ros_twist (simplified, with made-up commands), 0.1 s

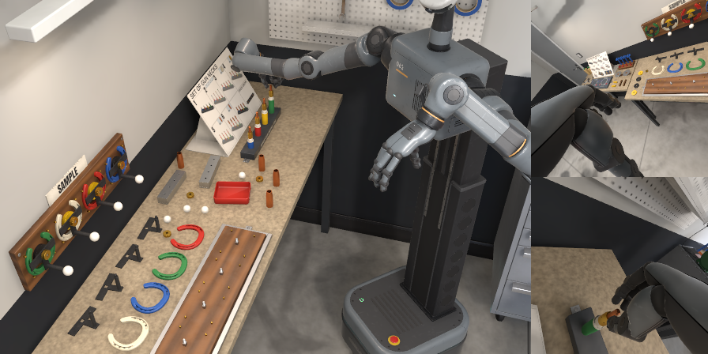R 246 -753 1028, -1 -1 -100, -99 14 1, 19, tips 17 29 124, 25 64 125, 6 64 125, -13 40 67. L 472 381 1430, 0 0 -100, -100 0 0, 96, tips 17 13 122, 29 -106 123, 6 -107 125, -18 -107 121. Base. Camera 1218 1259 2318, -33 -71 -63, -90 44 -3

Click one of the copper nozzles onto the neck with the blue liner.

right_twist: {linear: {x: -0.005, y: 0.002, z: 0.048}, angular: {x: 0.00, y: 0.00, z: 0.04}}
right_gripper: {position: 0.020}
right_thumb: {thumb_x: 0.000, thumb_y: -0.011, thumb_z: 0.000}
right_index: {index_x: 0.001, index_y: 0.016, index_z: 0.000}
right_middle: {middle_x: 0.000, middle_y: 0.015, middle_z: 0.000}
right_ring: {ring_x: 0.000, ring_y: 0.000, ring_z: 0.000}
left_twist: {linear: {x: 0.000, y: 0.000, z: 0.000}, angular: {x: 0.00, y: 0.00, z: 0.00}}
left_gripper: {position: 0.096}
left_thumb: {thumb_x: 0.000, thumb_y: 0.000, thumb_z: 0.000}
left_index: {index_x: 0.000, index_y: 0.000, index_z: 0.000}
left_middle: {middle_x: 0.000, middle_y: 0.000, middle_z: 0.000}
left_ring: {ring_x: 0.000, ring_y: 0.000, ring_z: 0.000}
cmd_vel: {linear: {x: 0.000, y: 0.000}, angular: {z: 0.00}}
